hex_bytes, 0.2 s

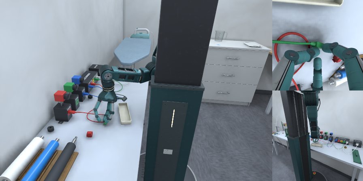R -143 570 799, -12 86 -49, -21 -50 -84, 14, tips 0 -4 150, 16 9 153, -20 12 152. Base. Camera 596, 2 45 89, 100 -4 0

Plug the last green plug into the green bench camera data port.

8458037FF800800800E9D8008008007E37EF7F2800800800800800800
